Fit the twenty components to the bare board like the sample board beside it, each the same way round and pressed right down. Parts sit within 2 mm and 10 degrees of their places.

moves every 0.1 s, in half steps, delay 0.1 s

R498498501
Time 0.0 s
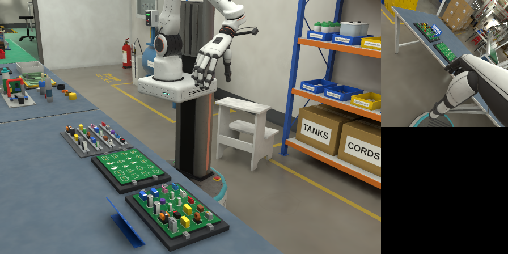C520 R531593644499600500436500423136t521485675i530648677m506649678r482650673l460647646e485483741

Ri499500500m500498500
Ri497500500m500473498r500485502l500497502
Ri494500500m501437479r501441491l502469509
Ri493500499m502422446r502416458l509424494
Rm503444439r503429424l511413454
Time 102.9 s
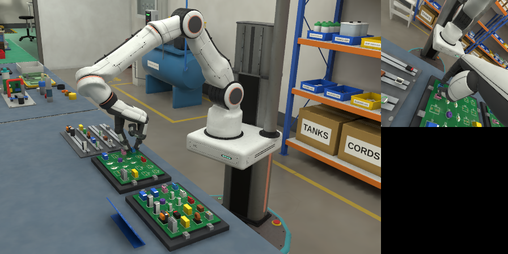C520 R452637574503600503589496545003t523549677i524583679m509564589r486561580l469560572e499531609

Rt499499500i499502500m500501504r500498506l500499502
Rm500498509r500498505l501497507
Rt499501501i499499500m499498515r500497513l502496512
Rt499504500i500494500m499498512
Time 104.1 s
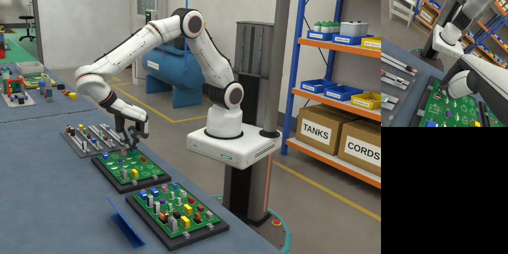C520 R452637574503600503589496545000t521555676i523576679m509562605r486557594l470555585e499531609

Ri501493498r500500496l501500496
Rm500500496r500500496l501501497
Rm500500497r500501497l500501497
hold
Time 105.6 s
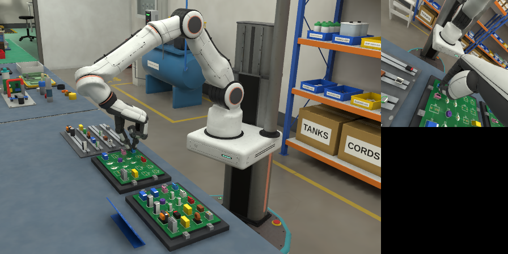C520 R453637574503600503589496545000t522556676i524574678m509562599r486558588l469557579e498532608

R500508500t500503499i500496499
R499498503t499500500i499500500
R501496502t500499500i500501500
R501496502t500498500i500502500
R501494502t500497500i500502500
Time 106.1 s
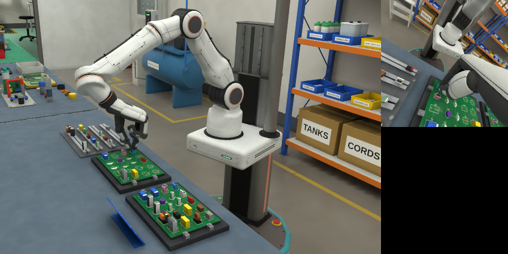C520 R452637574503600503589496545000t521556676i523576679m509562599r486558588l469557579e499531609

R501490502t500497500i500503500
R501484502t500491500i499510499m500500502r500500502l500499502
R500478504t500486500i498515499m500500503r500500503l500500502
R495482515t500482500i498518499m500500503l500500502
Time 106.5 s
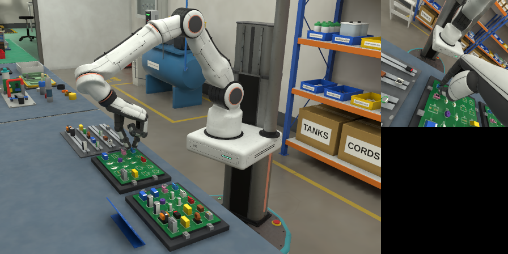C520 R452635574503600503589496545001t521549676i523581678m509562600r486558589l469556580e500530610

R487490526i499515500m500500503r500500503l501500502
R476498546m500500503l501500502
R468500564r500499502
R459500581500498500500r500499502l500499502
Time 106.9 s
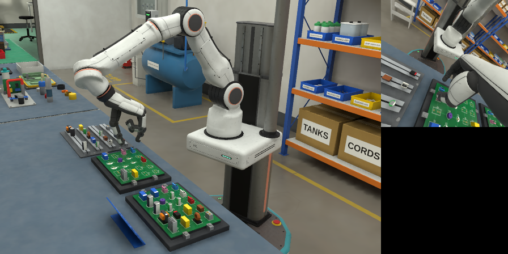C520 R448633581503600503589496545025t521534676i522599678m509562604r486558592l470556583e498530613

R454498588
R451498592501498502500
R452498589
R452500589l501500500
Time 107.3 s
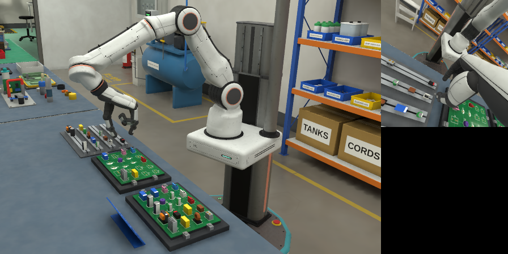C520 R438633600503600502588497546026t521533676i522599678m509562605r486557594l469555585e495529620

R452500589
R451500592503498501500
R453498591
R454500586
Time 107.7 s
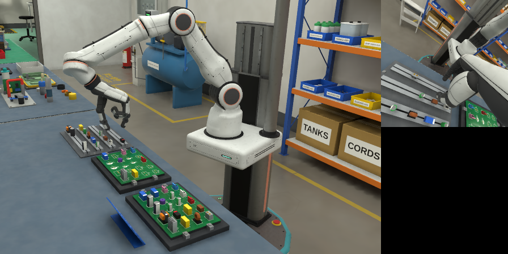C520 R427633619503600502588496547026t521533676i522599678m509562605r486557594l470555585e490532626

R460502576
R468504557502498503500
R480508537
R490508519
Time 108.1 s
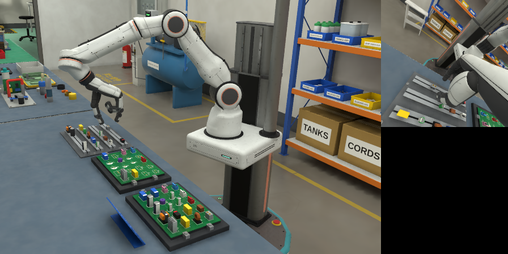C520 R419634633503600502588497548026t521533676i522599678m509562605r486557594l470555585e486534630

R498506508
R501502502
hold
R502500499
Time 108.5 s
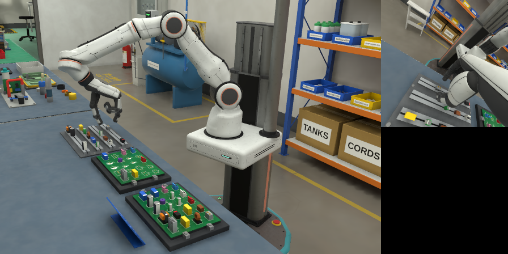C520 R418635635502600502588497548026t521533676i522599678m509562605r486557594l470555585e485534630

hold
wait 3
R502510499t500504500i499497500
R502524499500498500500
R503528501i500496500
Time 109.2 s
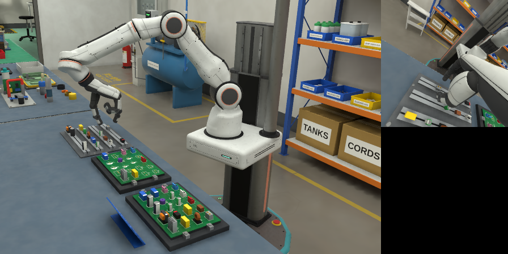C520 R418637635502600502588497548024t521535676i521598678m509562605r486557594l470555585e484535630

R501520502t500503500i500496500
R500510500t500503500i500496500m500500501
Ri499496500
R503498501t500503500i500496500
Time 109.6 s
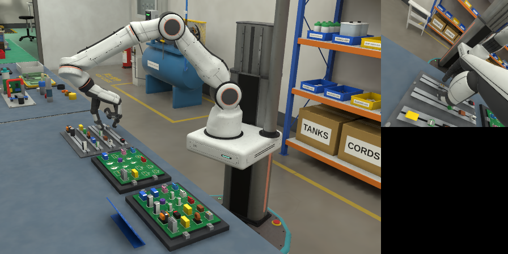C520 R418641635502600503587497549018t521539676i522594678m509562605r486557594l470555585e483536630

Rt500503500i500495500
Rt500503500i500495500
Rt500503500i500495500
Rt500503500i500495500
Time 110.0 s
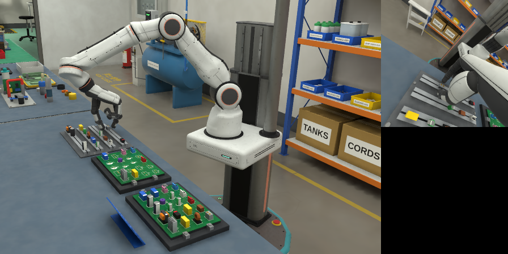C520 R418641635502600502587497549012t521542676i522589678m509562606r486557594l470555585e483536630

Rt500503500i501495500
Rt500503500i501495500
Rt500503500i501495500
Rt500503500i500495500
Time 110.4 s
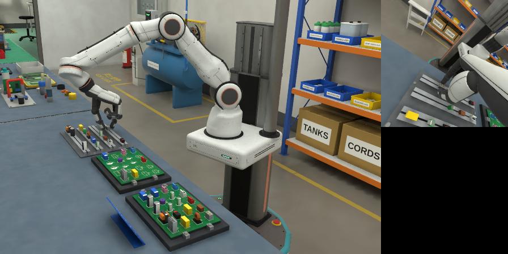C520 R418641635502600502587497549005t521546676i523583678m509562606r486557594l470555585e483536630

Rt500503500i500495500
Rt500504500i501495500
Ri500500499
Rt500504499i501493498m500500499r500500499l500500499
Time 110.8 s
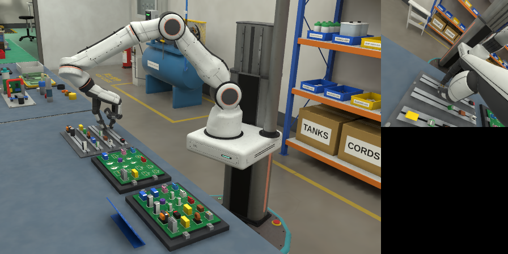C520 R418641635502600502587497549000t522549677i523579679m509562606r486557594l470555585e483536630

Rt501511497i502486495m500500496r500500496l500500497
Rt502517494i504479492m500499495l501500496
Rm500500495r500500496l501501496
Rt501518494i503480493m500500495r500500496l501501496
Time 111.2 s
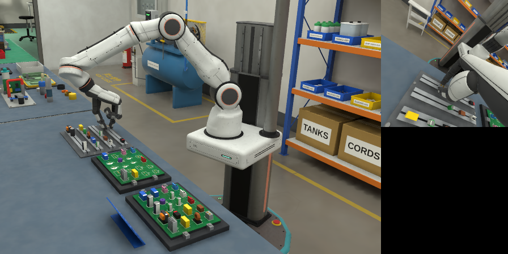C520 R418641635502600502587497549000t522550676i524578678m509561601r486557590l470555581e483536630

Rm500500496r500500496l501501496
R500494500m500500496r500501496
R502488499m500500496r500501496l500501497
R503474494500494500500
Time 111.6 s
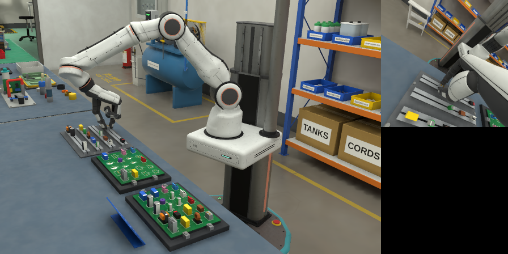C520 R418640635502600503587497549000t521550676i523578679m509562596r486557586l471557577e484536630

R508460486500488500500t502518494m500500496r499501496l500501497
R520460470500474500500m500500496l500501497
R532470452500456500500
R543482430502438499500m500501497r500502498l500501498
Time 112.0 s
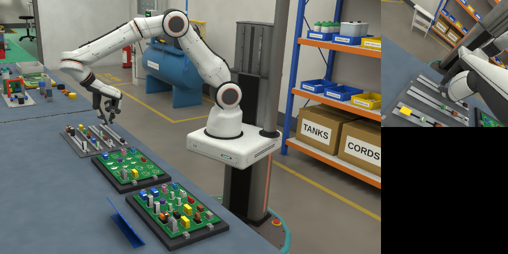C520 R421633631502600502579497561000t521550676i523577679m509562591r486558581l470558573e491530627

R552492418502428499500
R555498414502422499500
R555498411500420500500m500501499r499502499
R557498410499420498500
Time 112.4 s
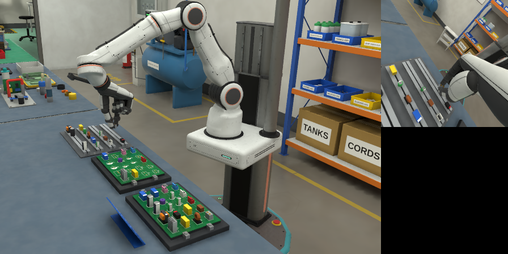C520 R431632613501600504535496594000t521550676i523577679m509563589r486560580l469559572e508522621

R555498411499420498500
R555498411499420498500
R555498414499422498500
R553498415497420499500
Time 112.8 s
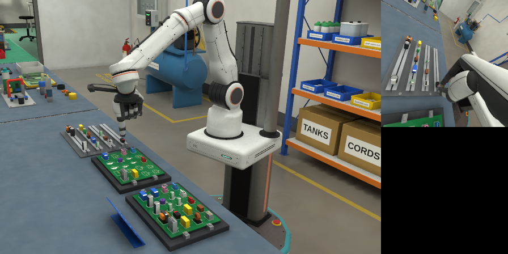C520 R443632593500600505475495597000t521550676i523577679m509564589r485561579l469559572e523518622

R554498412497420499500
R554496412497420499500
R554498412496420498500
R554498412496420498500
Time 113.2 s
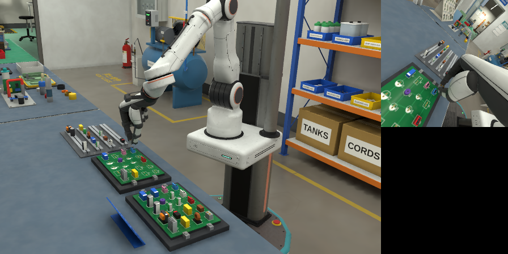C520 R455632574498600504423496564000t521550676i523577679m509564589r485561579l469559572e534515629

R550498414495420498500
R552496413495418498500
R552496413495420498500
R548498415495424498500
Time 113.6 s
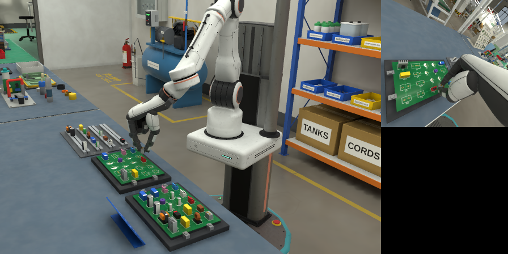C520 R467632555497600503400497508000t521550676i523577679m509564589r485561579l469559572e539514636

R542504423496430498500
R533508437495442498500
R524512457494460497500
R510512478496478498500
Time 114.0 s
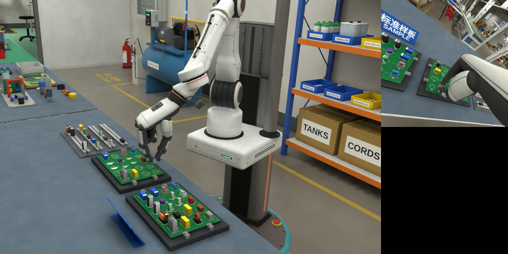C520 R476634539498600501408498461000t521550676i523577679m509564589r485561579l469559572e539514637

R501510490496490498500
R497506499
R497502502
Rt503518494
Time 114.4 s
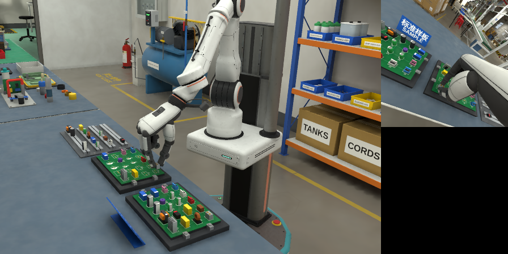C520 R477636537499600500411499454000t521550676i523577679m509564589r485561579l469559572e539514636

hold
hold
hold
hold
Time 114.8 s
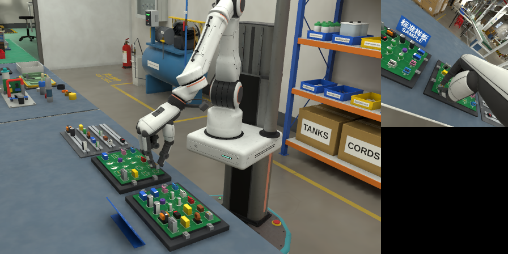C520 R477636537499600499411499454000t522550676i523577679m509564589r485561579l469559572e539514636

hold
hold
R498500501
hold
hold
R499498503
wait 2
R498502501
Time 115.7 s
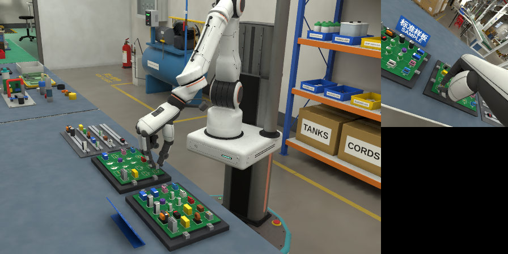C520 R477636537499600499411499454000t522550676i523577679m509564589r485561579l469559572e539514636

R497504499500498500500
R497504499
R498504501500498500500
R499506503
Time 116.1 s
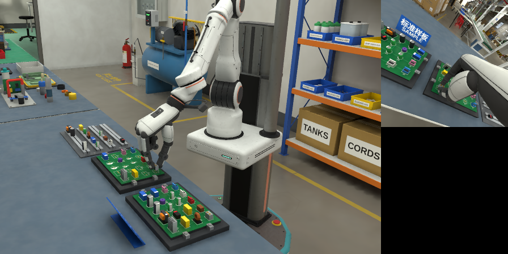C520 R476637537499600499412499453000t522550676i523577679m509564589r485561579l469559572e538514635

R499506503
R499506503
hold
hold
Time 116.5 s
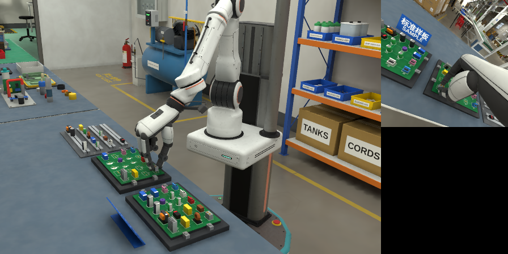C520 R476638537499600499412499453000t522550676i523577679m509564589r485561579l469559572e538514635

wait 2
R501504502
R501508502
R499510503
R500510504
hold
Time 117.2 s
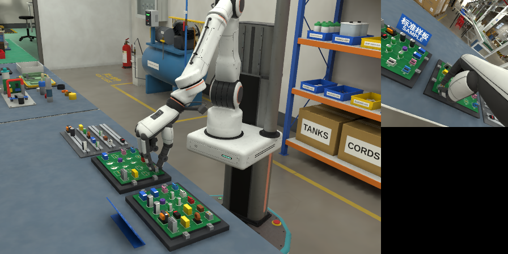C520 R476639537499600499412499453000t522550676i523577679m509564589r485561579l469559572e538514634

hold
R501504502t503513496i503485494
R501498502t501504499i501495499
Rt500499500i500501500
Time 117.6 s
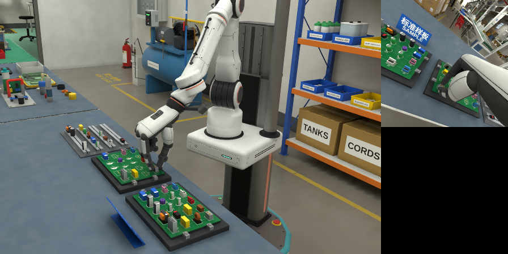C520 R476639537499600499412499453000t522550676i523578679m509564589r485561579l469559572e538514634

R500498500t500499500
R501490502t500498500i500501500
R502482503t500498500i499502500
R502484503t500496500i499504500
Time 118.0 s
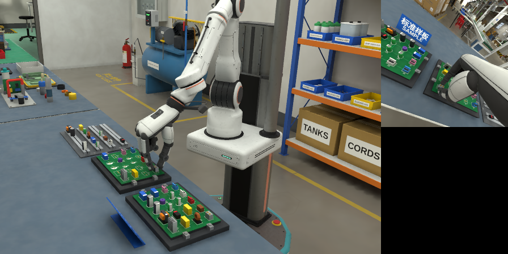C520 R477637537499600499412499453003t522547676i523580679m509564589r485561579l469559572e539514636

Rt500498500
Rt501500500i499506499m500499506r500498505l501498505
Rt500502500r501498505l500498504
Rt500503501i501495500m499498516r501497513l500497512
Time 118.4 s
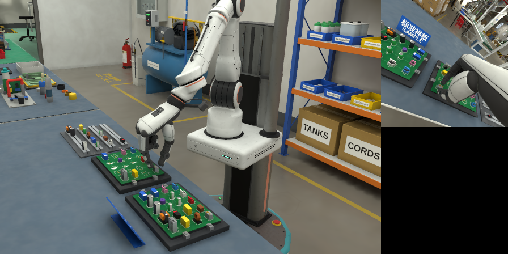C520 R477636537499600499412499453007t522546676i522585678m509563593r486559583l469557575e539514636

Rt500504500i501496500m499499512
Rt500505500i501494500r500499508
Rt500506500i501494500l501500502
Ri500495500
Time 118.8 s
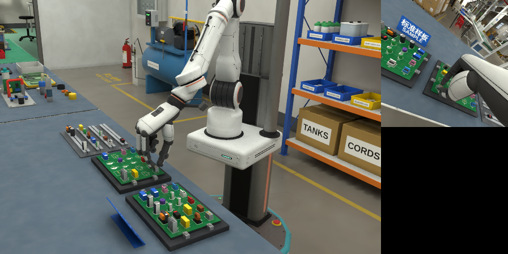C520 R477636537499600499412499453000t522551677i523579679m508562605r486557594l469555585e539514636

Rt499504500i500494500
Rt500501499i500497499
Rt500505498i501493498m500500499r499500499l500500499
R501500502t500506498i501492497m501500496r499500496l501501497
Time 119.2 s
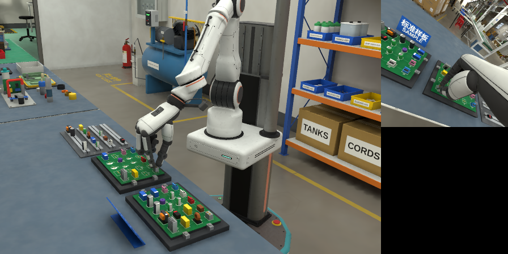C520 R477636537499600499412499453000t522554676i523575678m508562605r486557594l470555585e539514636

Rm501500495l501500496
Rm500500495r500500496l501501496
R501504502m500500496r500501496l500501497
R501510502m500500497l500501497
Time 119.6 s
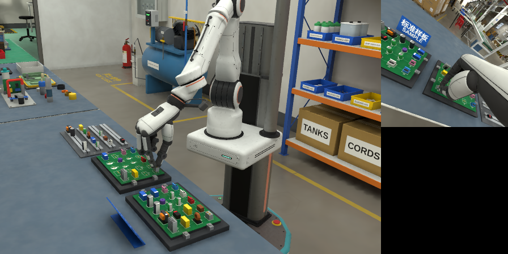C520 R477636537499600499412499453000t521556676i524574678m509562599r486557589l470557580e539514636

R499512503r500501498
R500516504m500500499
R501520506r500501499
R501522506m500500499
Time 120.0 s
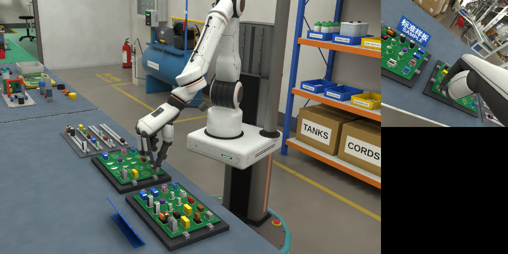C520 R477637537499600499412498453000t521555676i524573678m509562597r486558587l469557578e539514636

R501522506
hold
hold
R499508503t501504499i501496499
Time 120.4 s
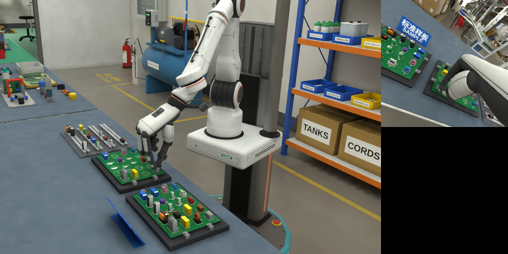C520 R477637537499600498412498453000t521555676i524573678m509562597r486559586l469557578e539514636

R498498501t501498500i500503500m500500502r500500502l501499501
R498498501t500487501i498515501m500500503r500500503l501498504
R500498500t500479501i497527501m500500508r500501505l501498504
R501496502t500478501i498522500m500500503r500500503l501499504
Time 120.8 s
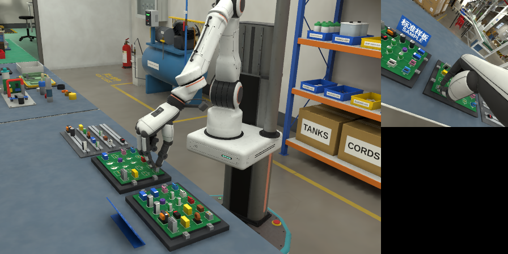C520 R477637537499600499412499453008t521545677i522587679m509562601r486559589l470555581e539514636

R499490503t500488500m500500503r500500503l500500503
R498484504t500496500m500500502
R494482506r500499502
R484486521
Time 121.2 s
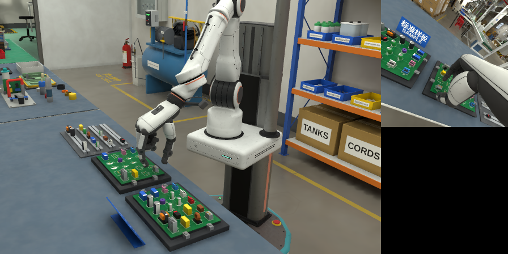C520 R476634537499600499412499453026t521533677i522599678m509562605r486558593l470555584e540514638

R472494536r500499501
R457498554
R445500568
R437500579
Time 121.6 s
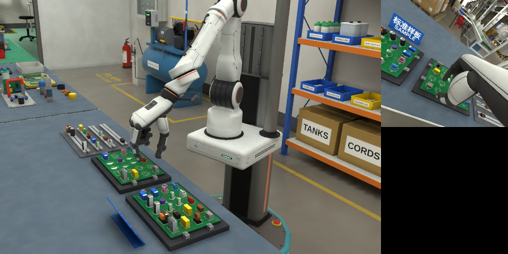C520 R468633548500600499412499453026t521533677i522600678m509562605r486557593l470555584e542514642

R434498581
R433498584
R435498583501500502500
R438498577
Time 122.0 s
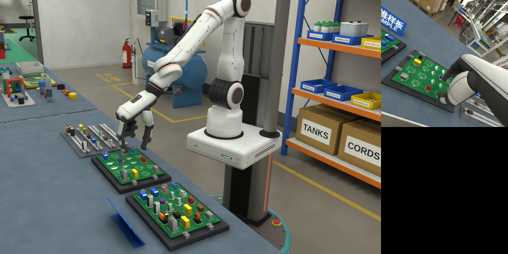C520 R453633565500600498412499453026t521533677i522600678m509562605r486557593l470555584e546514645

R439498574
R442498572
R445500573
R444500571
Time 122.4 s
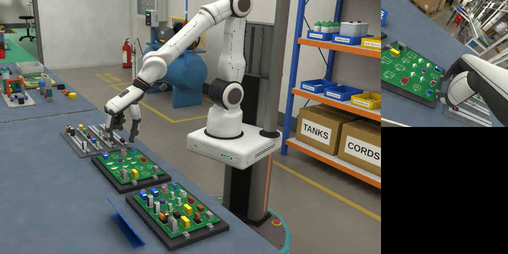C520 R441633580500600498412499453026t521533677i522600678m509562605r486557593l470555584e545514642

R444502571501498502500
R446502567
R461508552
R473510534
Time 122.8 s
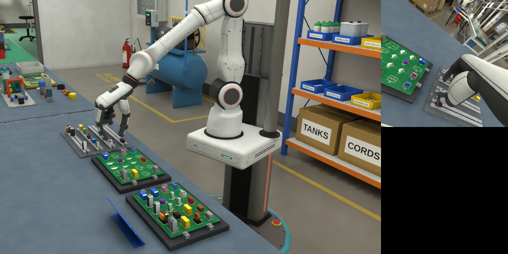C520 R430634594500600497412499452026t521533677i522600678m509562605r486557593l470555584e540514640

R488510516
R497508506
hold
hold
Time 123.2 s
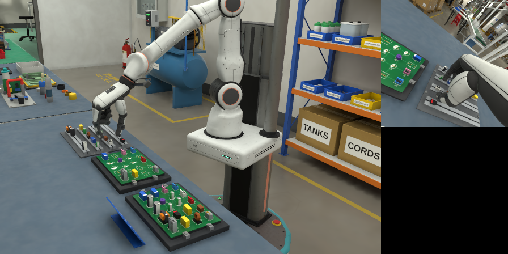C520 R428636596500600498412499452026t521533677i522600678m509562605r486557593l470555584e538514639

R502500499
hold
hold
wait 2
R500512500t500505500i500496500
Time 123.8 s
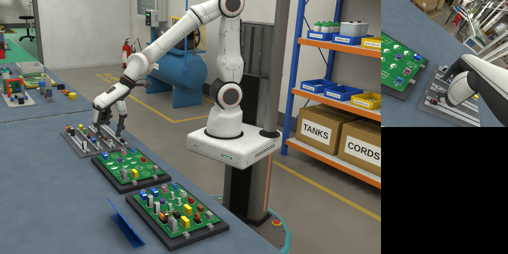C520 R428636596500600498412499452026t521533677i522600678m509562605r486557593l470555584e538514639

R500526500t500506500i500495500
R502530499
R502522499t500505500i500495500
R500512500t500504500i500495500
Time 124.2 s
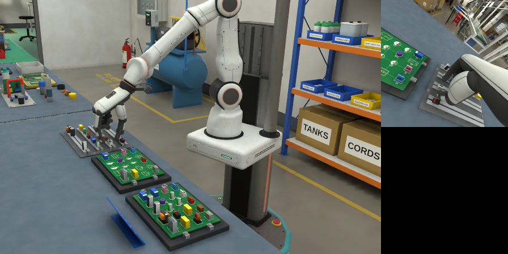C520 R428641596500600498412499452018t522539677i522595678m509562605r486557593l470555584e534514638

Rt500505500i500495500
Rt500504500i500495500
R501498502t500505500i500495500
Rt499505500i500495500
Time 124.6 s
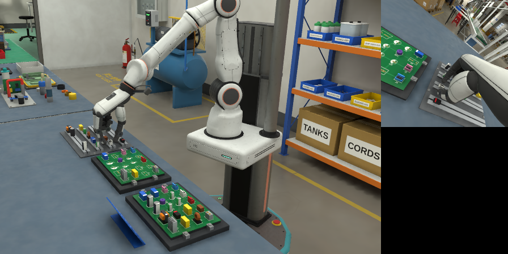C520 R428642596500600498412499452009t522545677i522588678m509562605r486557593l470555584e534514638

Rt499505500i500494500
Rt500505500i501494500
Rt500505500i501494500
Rt500505500i501494500
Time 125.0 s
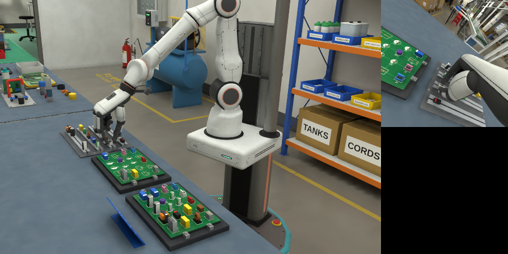C520 R428642596500600498412499452000t521551677i523582679m509562605r486557593l470555584e534514638

Rt500503499i500497499
Rt501509497i501491497m500500497r500500498l501501498
Rt502515494i503485494m500499495r500500496l501501496
Rt502517494i503483494r500500496
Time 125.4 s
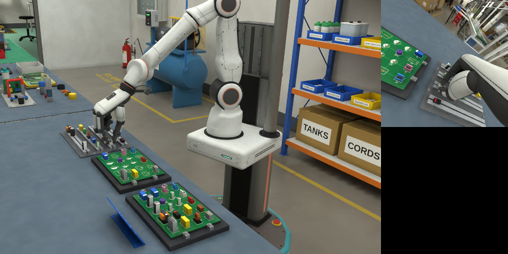C520 R428642596500600498412499452000t521552676i523580678m509562602r486557592l470556582e534514638

R503498501t502518494i503482493m500500495r500500496l501501496
R503492501m500500495r500500496l501501497
R502484499500504500500r500500496l501501497
R505476497500512500500m500500496r499501496l500501497
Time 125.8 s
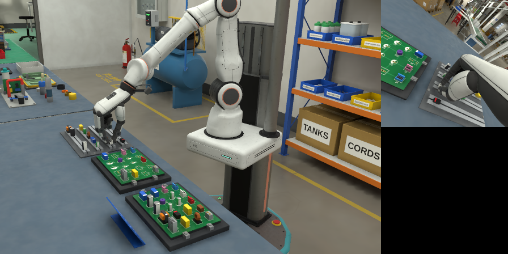C520 R428640596499600498412499453000t521552676i523580678m509562596r486557586l470557578e536514639

R508470493502516499500i503483494m500500496r499501496l500500497
R508472493502518499500m500500496r500501496l500501497
R506482494500518500500m500500496r500501496l500501497
R506490494500518500500
